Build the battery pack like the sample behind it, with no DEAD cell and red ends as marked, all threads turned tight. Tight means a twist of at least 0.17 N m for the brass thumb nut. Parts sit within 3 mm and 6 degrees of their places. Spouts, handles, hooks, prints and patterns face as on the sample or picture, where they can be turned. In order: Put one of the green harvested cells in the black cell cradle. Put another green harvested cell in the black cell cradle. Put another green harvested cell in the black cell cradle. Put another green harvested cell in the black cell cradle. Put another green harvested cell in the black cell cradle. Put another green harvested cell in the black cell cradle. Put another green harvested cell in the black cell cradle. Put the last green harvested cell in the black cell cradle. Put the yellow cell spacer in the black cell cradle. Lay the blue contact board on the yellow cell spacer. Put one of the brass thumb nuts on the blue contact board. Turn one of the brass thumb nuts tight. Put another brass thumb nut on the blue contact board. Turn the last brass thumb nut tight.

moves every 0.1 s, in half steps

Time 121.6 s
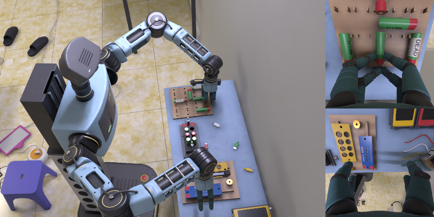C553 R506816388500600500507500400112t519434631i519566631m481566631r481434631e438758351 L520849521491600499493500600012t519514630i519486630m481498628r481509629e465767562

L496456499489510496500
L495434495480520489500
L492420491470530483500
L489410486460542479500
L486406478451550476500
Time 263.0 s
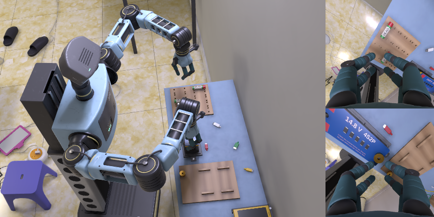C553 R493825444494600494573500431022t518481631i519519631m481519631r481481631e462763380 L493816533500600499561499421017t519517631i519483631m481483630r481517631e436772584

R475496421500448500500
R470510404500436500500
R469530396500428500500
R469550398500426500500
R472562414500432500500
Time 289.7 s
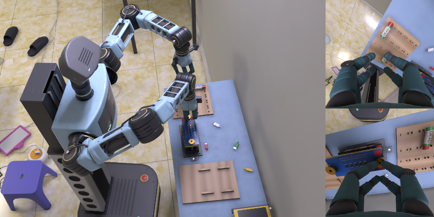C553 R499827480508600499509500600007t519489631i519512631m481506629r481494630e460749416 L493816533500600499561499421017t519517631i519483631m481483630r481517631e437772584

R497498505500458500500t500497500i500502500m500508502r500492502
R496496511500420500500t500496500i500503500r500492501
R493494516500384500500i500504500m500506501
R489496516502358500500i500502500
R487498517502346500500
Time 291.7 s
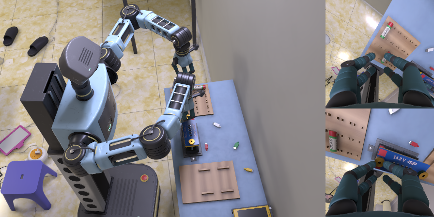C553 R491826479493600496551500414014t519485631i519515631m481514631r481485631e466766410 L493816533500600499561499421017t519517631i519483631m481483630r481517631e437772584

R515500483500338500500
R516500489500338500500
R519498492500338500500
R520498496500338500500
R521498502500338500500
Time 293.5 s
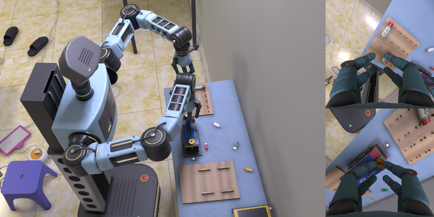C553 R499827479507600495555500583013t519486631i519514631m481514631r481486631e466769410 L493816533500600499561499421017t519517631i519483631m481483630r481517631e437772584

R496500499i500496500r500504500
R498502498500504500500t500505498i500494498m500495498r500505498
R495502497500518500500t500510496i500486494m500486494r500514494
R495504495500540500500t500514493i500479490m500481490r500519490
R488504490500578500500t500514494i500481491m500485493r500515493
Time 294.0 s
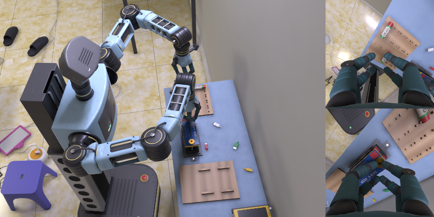C553 R498827478506600495561501579007t518489631i519511631m481505629r481494629e466769410 L493816533500600499561499421017t519517631i519483631m481483630r481517631e437772584

R484504489500616498500t500513494i500482491m500488493r500512494e499494504
R480504489500642498500t500512495i500483492m500489494e499492506
R476504492500656500500r500511495e499492506
R475504496500662500500i500484493m500490495r500510495
R474504501500664500500t500511495
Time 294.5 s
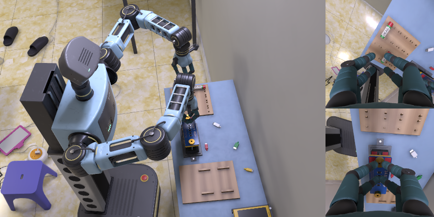C553 R495827477501600492599500515007t518489631i519512631m481505629r481494629e466767410 L493816533500600499561499421017t519517631i519483631m481483630r481517631e437772584

R475504507500664500500
R477504510500664500500
R480504514500664500500
R485504517500664502500
R489504520500664502500
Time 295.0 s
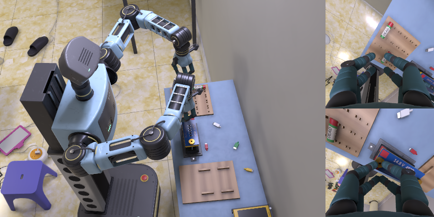C553 R491827478494600495559500419007t518489631i519512631m481505629r481494629e466766410 L493816533500600499561499421017t519517631i519483631m481483630r481517631e437772584

R494504521500664502500
R498504521500664502500e497486507
R502504520500664502500
R508504519500664500500
R511504516500664500500
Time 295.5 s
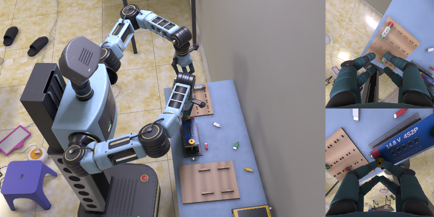C553 R491827483493600503457500410007t518489631i519512631m481505629r481494629e465763411 L493817533500600499561499421017t519517631i519483631m481483630r481517631e437772584

R514504512502664500500
R518504509502664500500t500512495i500483492m500489494r500511494
R519504505502664500500
R520504498502664500500
R519504494502664500500
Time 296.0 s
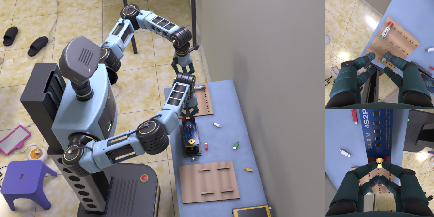C553 R495827485500600508400500496007t518489631i519512631m481505629r481494629e464759412 L493816533500600499561499421017t519517631i519483631m481483630r481517631e437772584

R518504489500664500500
R516504485500664500500
R513504481500664500500i500482492m500488494r500512495
R508504478500664500500
R504504477502656498500
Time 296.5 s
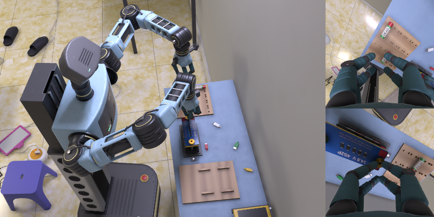C553 R499827483507600503459500591007t518489631i519511631m481505629r481494629e462754414 L493816533500600499561499421017t519517631i519483631m481483630r481517631e437772584

R501504482502616498500r500512494
R498504488500570498500
Ri500483492m500489494r500511494
hold
Rt500511495i500484493m500490495r500510495
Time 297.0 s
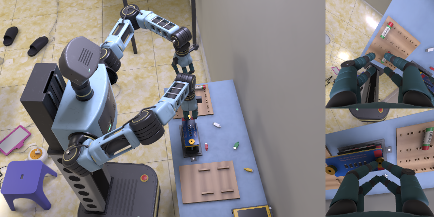C553 R499827480508600499509500600007t518489631i519512631m481505629r481494629e461751416 L493816533500600499561499421017t519517631i519483631m481483630r481517631e437772584

hold
hold
R498502498500498500500t500508497i500488495m500494497r500505497
R498500500500494500500t500502499i500497498m500503500r500498500
R498498502500480500500t500497500i500502500m500508502r500492502
R497496505500458500500t500496500i500503500m500509502r500492502
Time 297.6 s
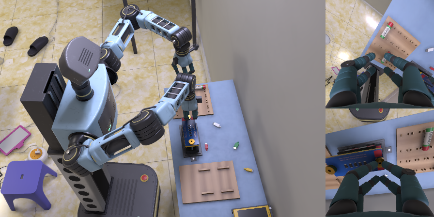C553 R499827481508600499507500600007t519489631i519512630m481508629r481492629e461751416 L493816533500600499561499421017t519517631i519483631m481483630r481517631e437772584

R496496509500420500500i500504501
R492494514500384500500i500502501m500504501
R489496516500358500500e510522490
R487496517502346500500
R482498515502342500500
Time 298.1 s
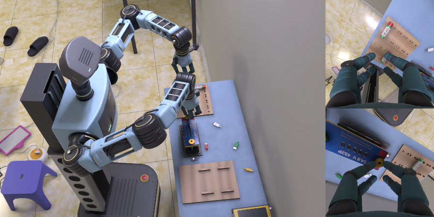C553 R498826484506600504439500579014t518485631i519514631m481514631r481486631e462754414 L493816533500600499561499421017t519517631i519483631m481483630r481517631e437772584

R480500512502340500500t500501500
R477500506502338500500
R476500500502338500500
R475498496500338500500
R476500492500338500500
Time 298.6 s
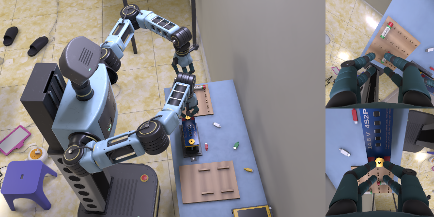C553 R494826485498600508401499484013t518486631i519514631m481515631r481486631e464760411 L493816533500600499561499421017t519517631i519483631m481483630r481517631e437772584

R477500488500338500500
R481500483502338500500
R484500479502338500500
R488498478500338500500
R493498475500338500500
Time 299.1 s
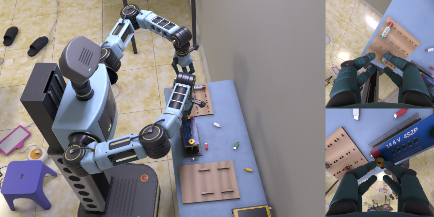C553 R491827482492600502468500405013t518486631i519514631m481515631r481486631e466765410 L493816533500600499561499421017t519517631i519483631m481483630r481517631e437772584

R498498476500338500500
R502500477500338500500
R508500478500338500500
R513498479500338500500
R515498483500338500500e501500504
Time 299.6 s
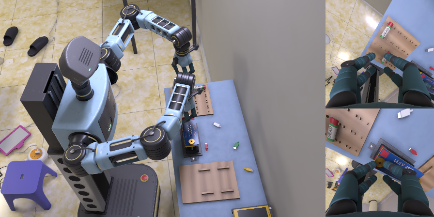C553 R492826478494600495568500427013t518486631i519514631m481515631r481486631e466767410 L493816533500600499561499421017t519517631i519483631m481483630r481517631e437772584

R518500487500338500500
R519500492500338500500
R520500496500338500500
R521498502500338500500
R520498507500336500500
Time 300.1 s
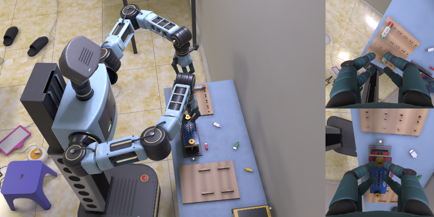C553 R496827477502600492597500526013t518486631i519514631m481515631r481486631e466767410 L493816533500600499561499421017t519517631i519483631m481483630r481517631e437772584

R516500509500344500500
R510502508500386498500
R505504505500432498500
hold
hold
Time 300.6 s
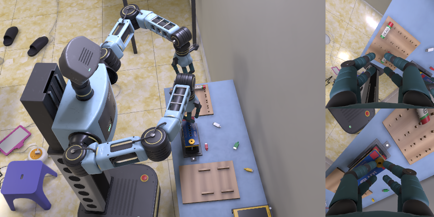C553 R498827478507600495556500583013t518486631i519514631m481515631r481486631e466769410 L493816533500600499561499421017t519517631i519483631m481483630r481517631e437772584

hold
hold
Ri500500499
hold
Rt500499500
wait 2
Rt500504500i500496500m500495500r500505500
hold
Rt500505500m500495500
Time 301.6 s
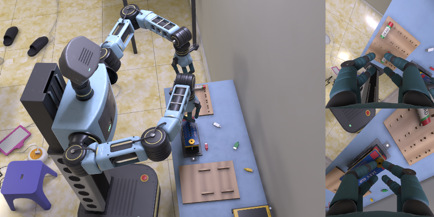C553 R498827478507600495555500584008t518488631i519512631m481511631r481489631e466769410 L493816533500600499561499421017t519517631i519483631m481483630r481517631e437772584

Rt500505500i500496500m500495500r500505500
Rt500505500i500501500m500495500r500505500
Rt500500499m500495500r500505500
Rt500506497i500491496m500492496r500507496
Rt500518490i500474486m500476485r500523485
Rt500528483i500461472m500464470r500536471
Rt500531480i500457467m500462466r500538467
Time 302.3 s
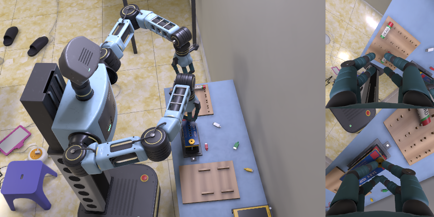C553 R498827478507600495555500584007t518489631i519512631m481505630r481495630e466769410 L493816533500600499561499421017t519517631i519483631m481483630r481517631e437772584

R498502498500510500500
R495502495500528500500i500457466m500463467
R493504493500560500500
R488504490500598500500
R482504489500628500500
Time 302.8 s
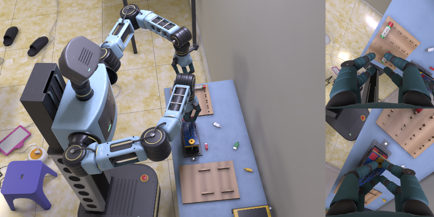C553 R497827477505600494579500561006t518489631i519512631m481504630r481495630e466768410 L493816533500600499561499421017t519517631i519483631m481483630r481517631e437772584

R478504490500646500500
R477504494498654500500
R475504498498656500500
R476504502498656500500
R477504506500656500500e499492504
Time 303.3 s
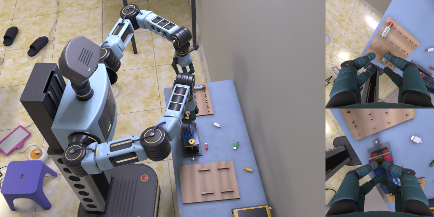C553 R493827477497600492594500465006t518489631i519512631m481504630r481495630e466768410 L493816533500600499561499421017t519517631i519483631m481483630r481517631e437772584

R479504510500658500500
R482504513500658500500
R485504517500658502500
R489504518500658502500
R493504520500658502500
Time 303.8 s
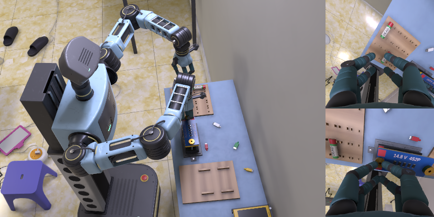C553 R490827480492600499517500402006t518489631i519512631m481504630r481495630e466766410 L493816533500600499561499421017t519517631i519483631m481483630r481517631e437772584

R498504521500658502500
R502504520500658502500
R507504517500658500500
R511504514500658500500
R514504512500658500500
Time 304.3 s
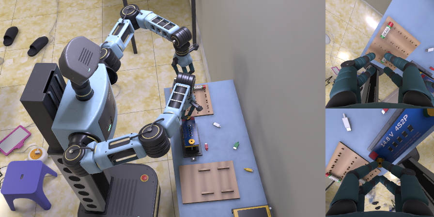C553 R492827484494600505431500428006t518489631i519512631m481504630r481495630e465764411 L493816533500600499561499421017t519517631i519483631m481483630r481517631e437772584

R516504509502656500500
R519504505502656500500e493476507
R518504501502658500500
R520504496502658500500
R515504493502634500500
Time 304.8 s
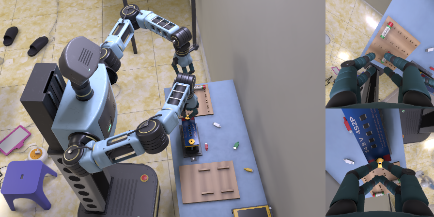C553 R496827485502600507403500523007t518489631i519512631m481504630r481495630e464759412 L493816533500600499561499421017t519517631i519483631m481483630r481517631e437772584

R509504494502590500500
hold
hold
hold
hold
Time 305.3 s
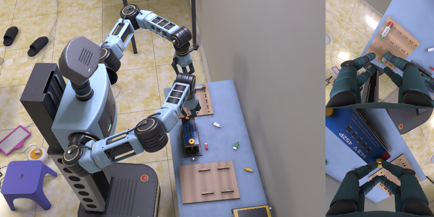C553 R497827484504600506418500558007t517489631i519512631m481504630r481495630e463757412 L493816533500600499561499421017t519517631i519483631m481483630r481517631e437772584

hold
R498502500t501528482i500460471m500466472r500534472
R498500500t501515492i500476486m500482488r500518488
R498498500t501498499i500498498m500505499r500495499
R498494500t501492500i500507500m500514501r500486501
Rt501491501i500509501r500487502
Rt501492501i500509501
Rt500497500i500504501
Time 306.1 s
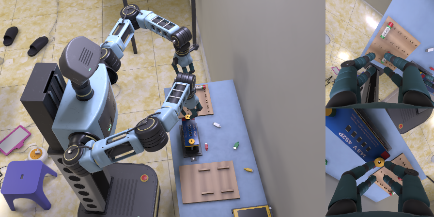C553 R497827485505600507419500558019t518482631i519517631m481515630r481484630e463757412 L493817533500600499561499421017t519517631i519483631m481483630r481517631e437772584

Ri500501500
Rt500501500
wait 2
R497492496
R497482496
R497462494
R496442491
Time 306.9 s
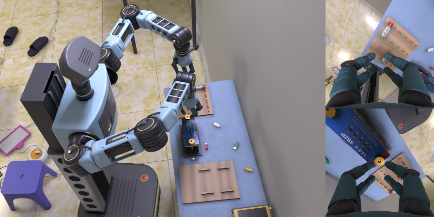C553 R497825485505600507419500558022t519481631i519519631m481518631r481482631e463756412 L493816533500600499561499421017t519517631i519483631m481483630r481517631e437772584

R499428474
R499424449
R501436416
R502450386
R504466363
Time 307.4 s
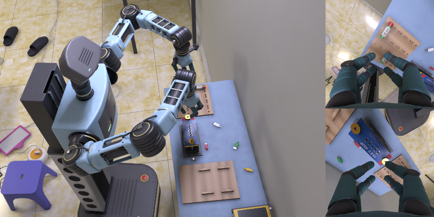C553 R498812474505600507419500558022t519481631i519519631m481518631r481482631e461749401 L493816533500600499561499421017t519517631i519483631m481483630r481517631e437772584

R503476349
R504482343
R504484341
R503486339e450500383
R504488341
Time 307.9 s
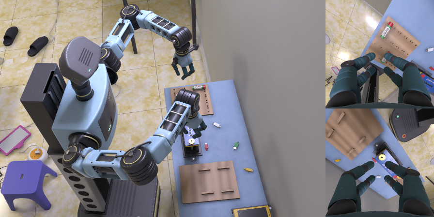C553 R499808445505600508419500558022t519481631i519519631m481518631r481482631e455748376 L493816533500600499561499421017t519517631i519483631m481483630r481517631e436772584

R503488349
R502490365
R501492392
R500494423
R500496453
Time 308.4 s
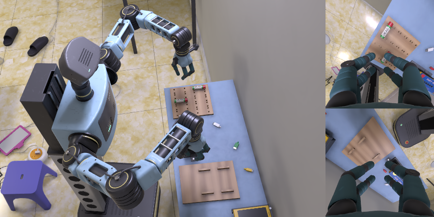C553 R500806421505600508419500558022t519481631i519519631m481518631r481482631e445750360 L493816533500600499561499421017t519517631i519483631m481483630r481517631e436772584

hold
R498500490498500500500
hold
R498500498
hold
